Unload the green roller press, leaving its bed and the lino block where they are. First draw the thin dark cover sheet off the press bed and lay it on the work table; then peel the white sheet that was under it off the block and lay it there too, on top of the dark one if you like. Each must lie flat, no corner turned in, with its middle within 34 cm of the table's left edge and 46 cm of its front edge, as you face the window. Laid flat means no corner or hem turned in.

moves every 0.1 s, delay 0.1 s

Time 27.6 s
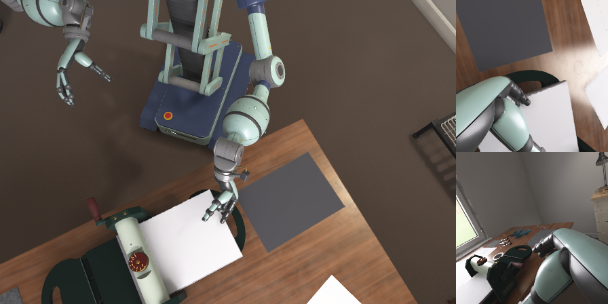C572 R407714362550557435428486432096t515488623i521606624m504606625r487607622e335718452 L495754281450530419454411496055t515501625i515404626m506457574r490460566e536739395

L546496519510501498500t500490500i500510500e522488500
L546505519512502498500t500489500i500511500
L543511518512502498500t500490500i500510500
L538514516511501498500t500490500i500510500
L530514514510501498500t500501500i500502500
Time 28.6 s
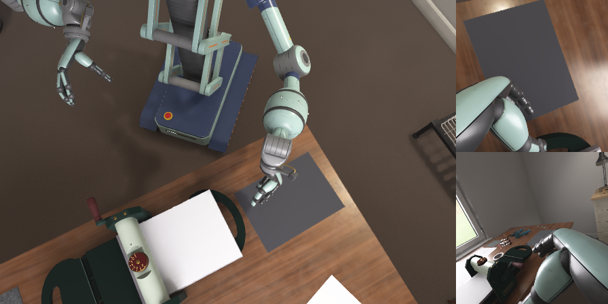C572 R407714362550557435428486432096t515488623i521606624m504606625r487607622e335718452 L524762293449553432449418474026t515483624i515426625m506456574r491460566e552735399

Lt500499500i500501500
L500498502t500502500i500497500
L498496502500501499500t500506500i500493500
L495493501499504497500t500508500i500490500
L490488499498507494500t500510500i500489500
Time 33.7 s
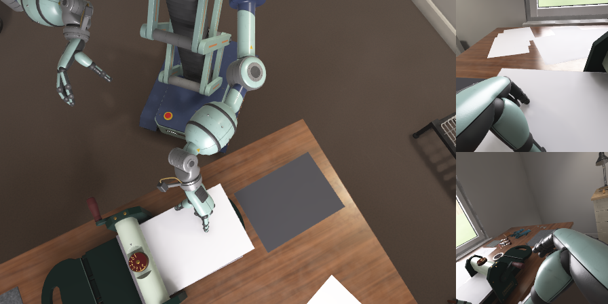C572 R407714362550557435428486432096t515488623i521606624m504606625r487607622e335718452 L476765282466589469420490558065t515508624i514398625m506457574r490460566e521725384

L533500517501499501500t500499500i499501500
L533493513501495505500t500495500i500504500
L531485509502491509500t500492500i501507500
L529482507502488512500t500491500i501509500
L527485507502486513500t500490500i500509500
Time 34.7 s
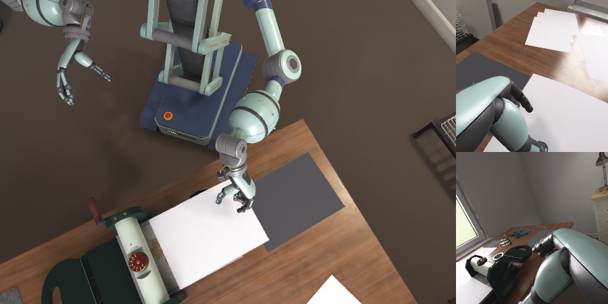C572 R407714362550557435428486432096t515488623i521606624m504606625r487607622e335718452 L504757290451577459413460528030t515485625i515422626m506457574r490460566e544728392

L521498506502485513500t500498500i500504500
L520500506502485513500t500497500
L519501506502486514500t500496499i500504499
L518503505502486514500t500499500i500501500
L517504505502486513500t500499500
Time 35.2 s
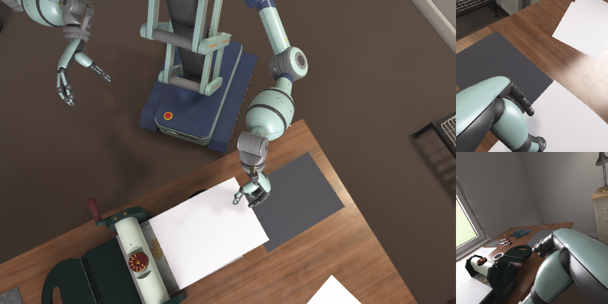C572 R407714362550557435428486432096t515488623i521606624m504606625r487607622e335718452 L514756292446566448421439504022t515480624i515428625m506457574r490460566e549731396

L516505505502485513500
L515506505502485513500
L513507505501486514500
L510507505501486513500
L508507504501487512500
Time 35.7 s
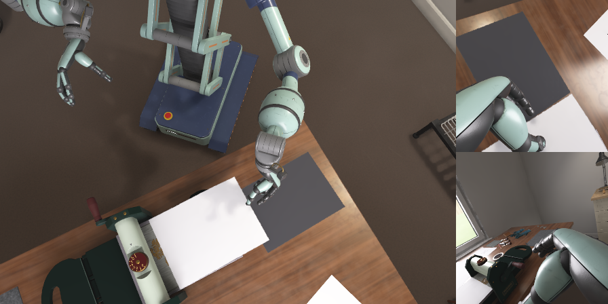C572 R407714362550557435428486432096t515488623i521606624m504606625r487607622e335718452 L522759293447555435440422483022t515480625i515427626m506457574r490460566e552735399

L505505503501489510500
L503503503501494506500
hold
L501499502
hold
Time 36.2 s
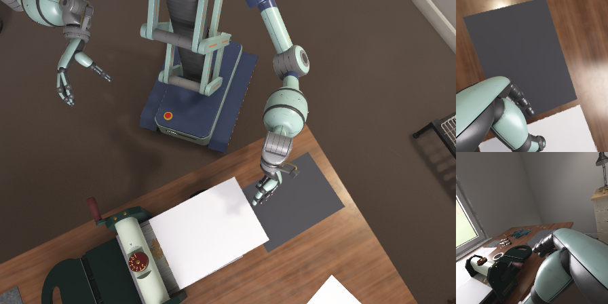C572 R407714362550557435428486432096t515488623i521606624m504606625r487607622e335718452 L524761293449550430452416475022t515480625i515427626m506457574r490460566e551737401

L501500502
L500504502e492497492
L499510501501500499500e490498493
L497518500e486501492
L492523498501501499500
L484519495
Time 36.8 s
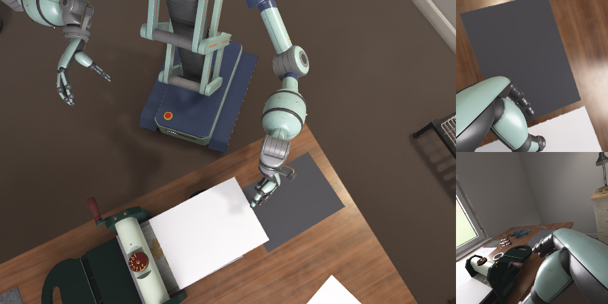C572 R407714362550557435428486432096t515488623i521606624m504606625r487607622e335718452 L522768292449552431450417475022t515480625i515427626m506457574r490460566e550738400

L478508492501500499500t500498500i500502500
L478497491501500499500t500495500i500505500
L484488493t500495500i500505500
L491486498t500495500i500506500
L498488501500500500500t500495500i500506500
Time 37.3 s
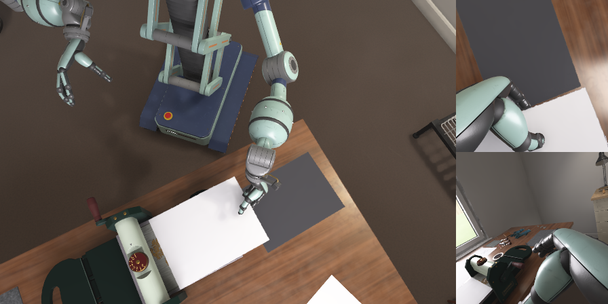C572 R407714362550557435428486432096t515488623i521606624m504606625r487607622e335718452 L513768288450553432449418474014t515474625i515432626m506457574r490460566e542736395

L501490502t500495500i500506500
L501490502t499495500i500506500
L500489502t499496500i500506500
L500490502t500495500i501506500
L501491502t500495500i501506500
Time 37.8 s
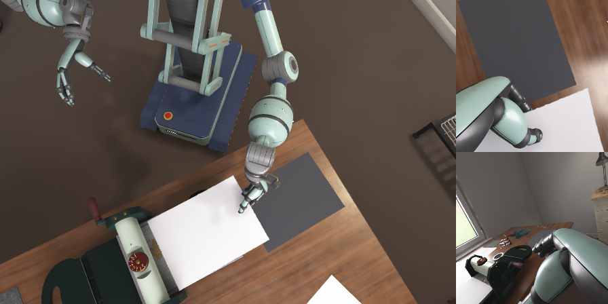C572 R407714362550557435428486432096t515488623i521606624m504606625r487607622e335718452 L513763288450553432449418474002t515467625i516441626m506457574r490460566e542735394

L501492502t500495500i501506500
L501493502t500495500i501506499
L500495502t500495500i501507499
L500497502t500495500i501506499
L500497502t500493500
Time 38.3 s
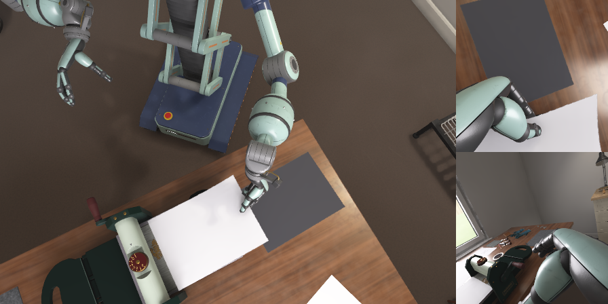C572 R407714362550557435428486432096t515488623i521606624m504606625r487607622e335718452 L513760288450553432449418474000t515461625i517447626m506457574r490460566e542734394

Lt500492499
Lt500494498
Lt501490496i501510497m500499499r500500499
Lt501485494i502514495m500500497r500500497
Lt501484494i502514494m500500497
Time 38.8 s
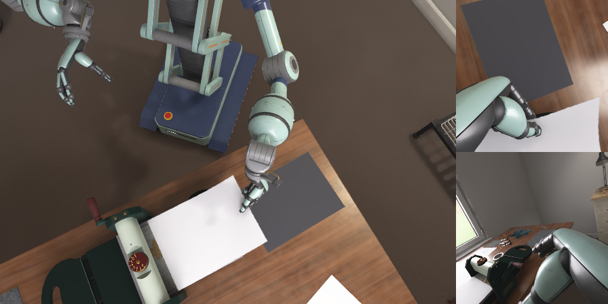C572 R407714362550557435428486432096t515488623i521606624m504606625r487607622e335718452 L513760288450553432449418474000t515462626i517449626m506456573r490460565e542734394

Li502514495m500500497r500500497
Lm500500497r500500497
Lm500500497
Lm500500497r500499497
Lm500500497
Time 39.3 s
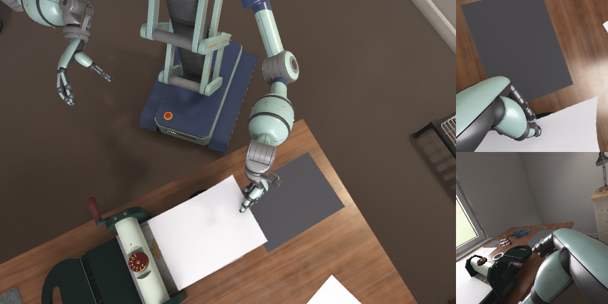C572 R407714362550557435428486432096t515488623i521606624m504606625r487607622e335718452 L513760288450553432449418474000t515462625i517449626m506457568r490459560e542734394

Lm500500497r500499497
Lm500500497
L501497502m500499498r500499498
L502492503m500499498
L505483504m500499499r500499499
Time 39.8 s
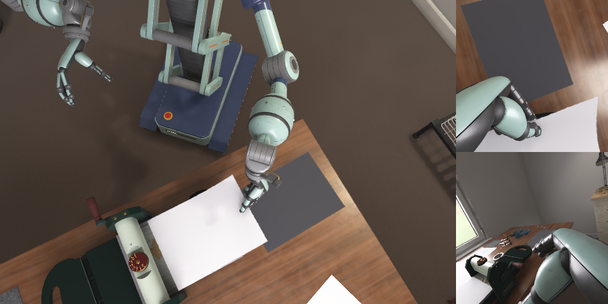C572 R407714362550557435428486432096t515488623i521606624m504606625r487607622e335718452 L513759288450553432449418474000t515462625i517449626m506456564r490458557e542733394

L509474506r500499499
L515467509
L524464513500500501500e511484497
L534467517
L542477520
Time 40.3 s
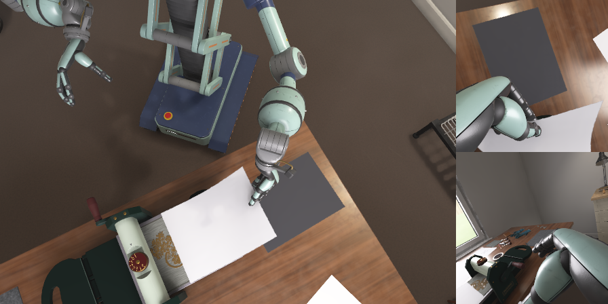C572 R407714362550557435428486432096t515488623i521606624m504606625r487607622e335718452 L523743292450553432449418474000t515462625i517449626m506455563r490457556e551728395

L547490521
L550500521499501501500
L549508521
L549511522
L548513522
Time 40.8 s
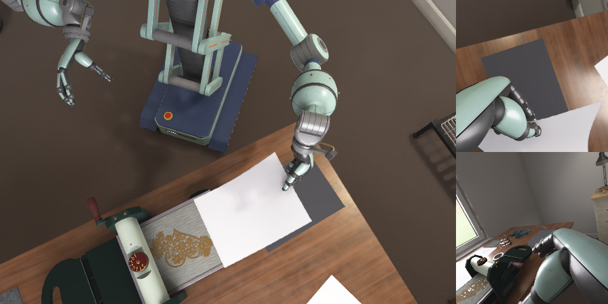C572 R407714362550557435428486432096t515488623i521606624m504606625r487607622e335718452 L548744303449552432450417475000t515462625i517449626m506455563r490457556e567729407

L548516522e520498519
L545521521500500501500
L542527520
L537534518
L532540515
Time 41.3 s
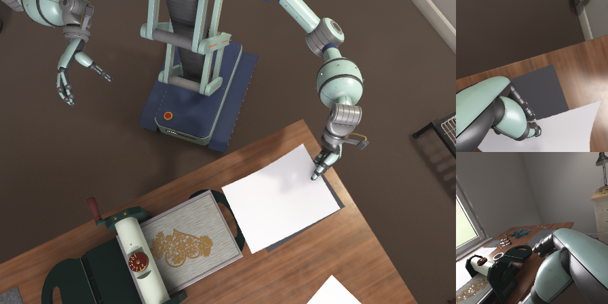C572 R407714362550557435428486432096t515488623i521606624m504606625r487607622e335718452 L570756312448551432451417475000t515462625i517449626m506455563r490457556e578730421

L524542512
L516542510
L511537508500499501500
L508531507
L506522505499500500500t501485495i502512496r500500501
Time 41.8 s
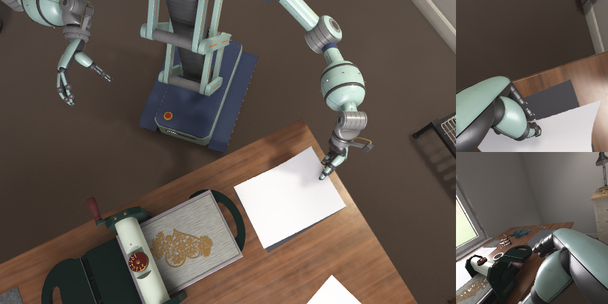C572 R407714362550557435428486432096t515488623i521606624m504606625r487607622e335718452 L579776316448551432452416475000t515462625i517449626m506455563r490457556e577736426

L503516504499500500500t501494497i501503498m500501504r500502504
L502509504t500504498i498488501m500502508r500503507
Lt500509499i498485501m500500507r500501505
Lt500510500i498488500m500500506r500500506
L500499502t500506500i500496499m500500504r500500504
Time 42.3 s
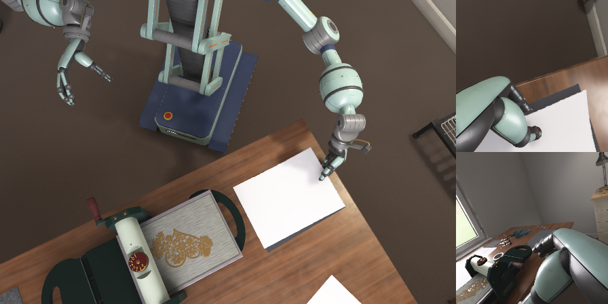C572 R407714362550557435428486432096t515488623i521606624m504606625r487607622e335718452 L580780317448550431452416475007t515469624i515436626m506456572r490459563e577738427

Lt500502500m500500502
Lm500500501
hold
L502499504
L507499506
L515497510
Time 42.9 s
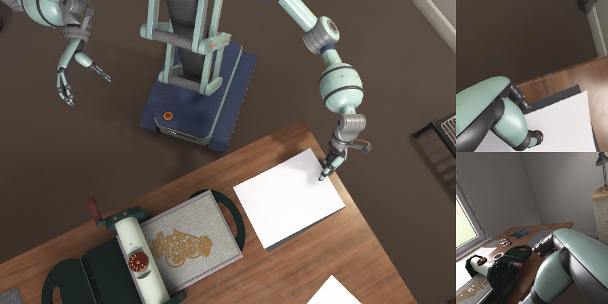C572 R407714362550557435428486432096t515488623i521606624m504606625r487607622e335718452 L581780317448550431452416475009t515471624i516436625m506457574r490459566e577738427

L524495515
L526485516t500504500i499496500
L519470513t500507500i499492500
L510457508500500499500t500510500i499490500
L503454505502500497500t500511500i500489500
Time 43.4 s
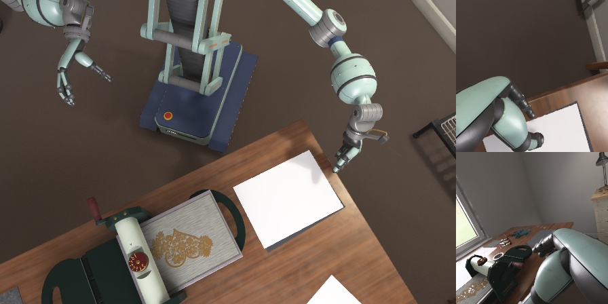C572 R407714362550557435428486432096t515488623i521606624m504606625r487607622e335718452 L591769322448551431451416475020t515478624i515429625m507456574r490459566e582732431

L500457503503500496500t500511500i500489500
L499460503503500495500t500511500i500489500
L499468504503500495500t500511500i500489500
L499474504502500495500
L500481504502500495500
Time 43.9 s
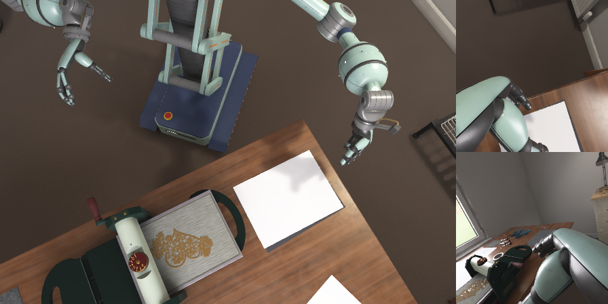C572 R407714362550557435428486432096t515488623i521606624m504606625r487607622e335718452 L591751322453558434444422471045t515494624i515411625m506456574r490459566e586722429

L500487504502500496500
L500493504502500497500
L500497504
hold
hold
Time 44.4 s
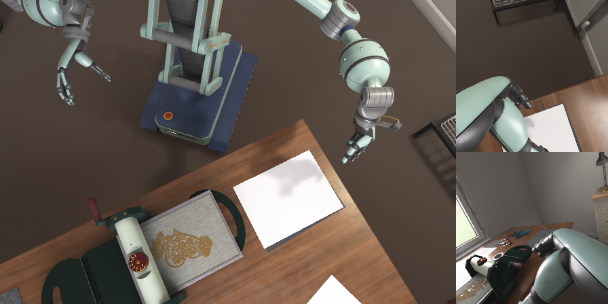C572 R407714362550557435428486432096t515488623i521606624m504606625r487607622e335718452 L591747322456562435440426469047t515496624i515411625m506456574r490459566e586719427

hold
hold
L499501504
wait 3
L500500503
hold
hold
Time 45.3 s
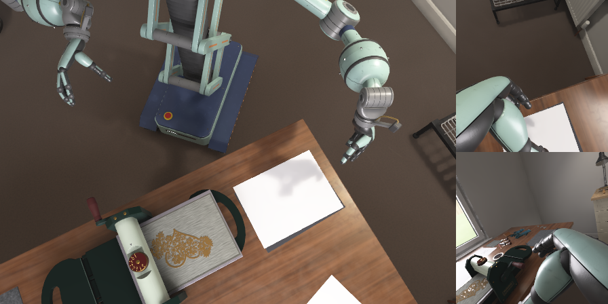C572 R407714362550557435428486432096t515488623i521606624m504606625r487607622e335718452 L590747322456562435441426469047t515496624i515411625m506456574r490459566e586719427

hold
hold
hold
hold
hold
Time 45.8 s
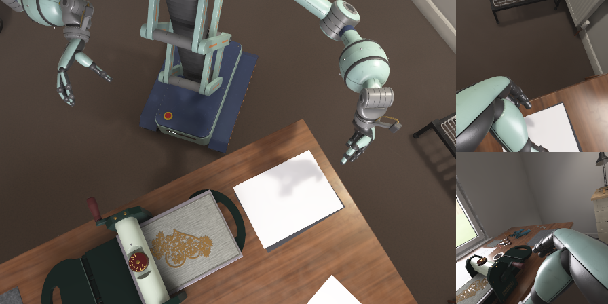C572 R407714362550557435428486432096t515488623i521606624m504606625r487607622e335718452 L590747322456562435441426469047t515496624i515411625m506456574r490459566e586719427

hold
hold
hold
